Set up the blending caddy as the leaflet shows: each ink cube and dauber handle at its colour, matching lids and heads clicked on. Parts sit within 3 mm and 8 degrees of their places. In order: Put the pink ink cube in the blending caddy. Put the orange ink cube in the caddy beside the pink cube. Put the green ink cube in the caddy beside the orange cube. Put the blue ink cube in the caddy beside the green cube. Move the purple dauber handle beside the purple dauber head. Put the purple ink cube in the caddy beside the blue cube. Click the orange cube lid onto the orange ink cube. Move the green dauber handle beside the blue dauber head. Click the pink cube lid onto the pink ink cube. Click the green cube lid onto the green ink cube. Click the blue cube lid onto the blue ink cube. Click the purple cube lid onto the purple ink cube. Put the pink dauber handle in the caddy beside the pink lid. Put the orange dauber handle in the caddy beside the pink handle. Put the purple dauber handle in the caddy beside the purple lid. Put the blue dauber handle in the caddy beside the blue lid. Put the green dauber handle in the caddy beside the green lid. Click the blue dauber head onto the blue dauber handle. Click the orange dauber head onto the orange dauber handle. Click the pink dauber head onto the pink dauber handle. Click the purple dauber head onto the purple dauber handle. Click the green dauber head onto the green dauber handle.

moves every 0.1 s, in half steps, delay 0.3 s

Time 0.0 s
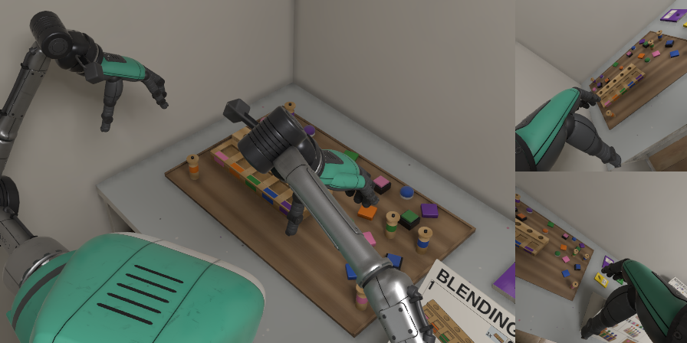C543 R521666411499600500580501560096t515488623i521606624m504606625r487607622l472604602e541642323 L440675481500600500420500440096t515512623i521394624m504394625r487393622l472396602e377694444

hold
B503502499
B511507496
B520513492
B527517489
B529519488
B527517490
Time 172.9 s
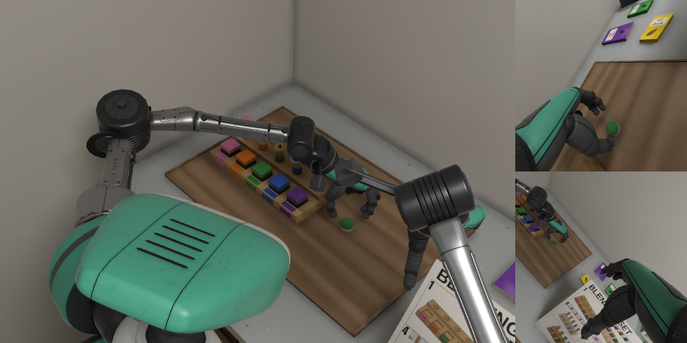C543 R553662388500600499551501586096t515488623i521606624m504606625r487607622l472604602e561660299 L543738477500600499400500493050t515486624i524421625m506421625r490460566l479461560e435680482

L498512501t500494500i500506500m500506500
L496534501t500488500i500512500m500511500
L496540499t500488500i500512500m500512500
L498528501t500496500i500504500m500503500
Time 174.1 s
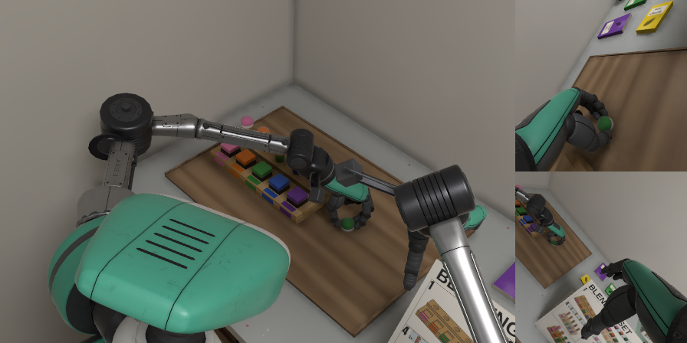C543 R553662388500600499551501586096t515488623i521606624m504606625r487607622l472604602e561660299 L543745477499600500400499493023t515473624i524434625m506434625r490460565l479461559e435683482

L500492500t503472490i498515496m499514495l501499498
L500478500t502476491i498513496m499513495r500500497l500500498
L499454503t502479493i498511497m500510496l500500498
L494430506t501484495i498509498m500509497r500499497l500500498
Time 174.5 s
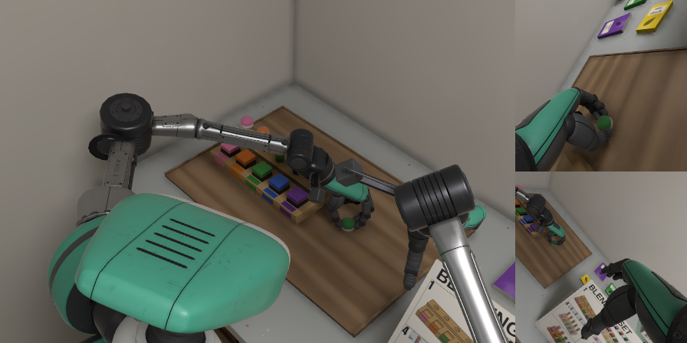C543 R553662388500600499551501586096t515488623i521606624m504606625r487607622l472604602e561660299 L543745477499600500400499493021t516471623i524434625m506434624r490460562l479460556e435683482

L480414522t501487496i498507498m500507497l500499498e475484494
L461406546t501489497i499506498m500506498r500499498e461484493
L442414570t501490497l500499499e450494492
L431424587499500498500t501488497r499499499l500499499
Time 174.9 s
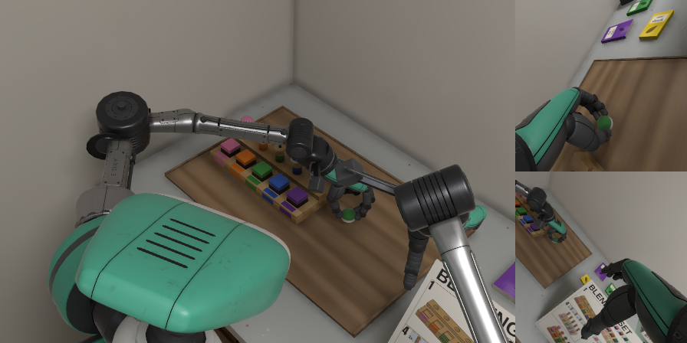C543 R553662388500600499551501586096t515488623i521606624m504606625r487607622l472604602e561660299 L542734478499600500400499493022t516471624i524434625m506434625r490460559l479460553e432680481

L423448594t501483495i498508498m500508497
L420472597t502479493i498510497m500510496
L421494594t502478493i498511497m500511496r500499499
L423504594t502478493
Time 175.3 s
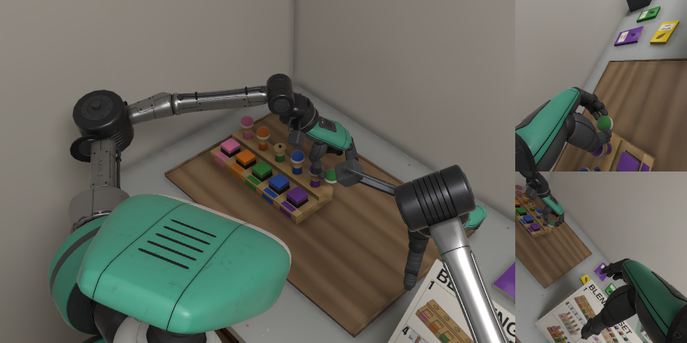C543 R553662388500600499551501586096t515488623i521606624m504606625r487607622l472604602e561660299 L530717493500600500400500493023t516472624i524434625m506434625r490459557l478459552e422681480

L434512581r500499499
L448524561
L469528537t501480493e490506497
Re503502503 L487524517t501481494i499510497m500510496e493500498
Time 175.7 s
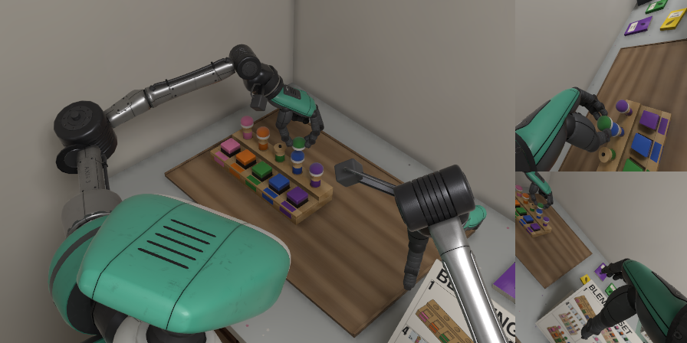C543 R553662388500600499551501586096t515488623i521606624m504606625r487607622l472604602e561660299 L514716513501600499400500493022t516471624i524434625m506434625r490458556l478458551e415686479

L498514505t501482495i499509498m500509497
Lt501483495
hold
Lt501484495i499508498m500508497
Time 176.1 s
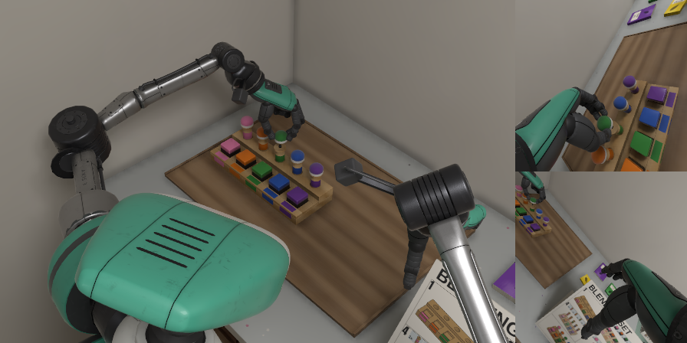C543 R553662388500600499552501586096t515488623i521606624m504606625r487607622l472604602e561660299 L508721520500600499400500493022t515471624i524434625m506434625r490457556l478458551e413687479

L499498498t501486496i499507498
L499504498t501487496
L497512499499500498500t501487497m499507498
L497518499
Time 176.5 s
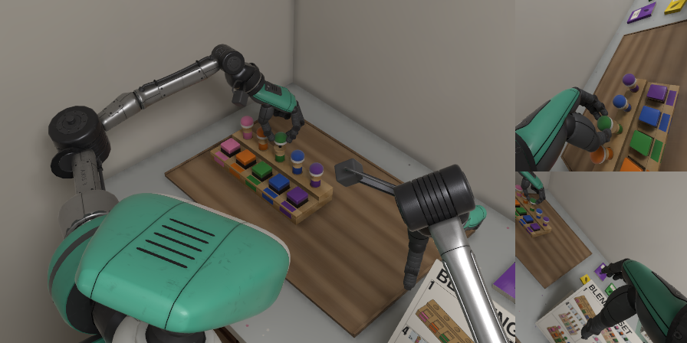C543 R553662388500600499551501586096t515488623i521606624m504606625r487607622l472604602e561660299 L508721520500600499400500493022t515471624i524434625m507434625r490457556l478458551e413687479

L497522499t501486496
L500516500t501485496
L500508500
Lt501487496
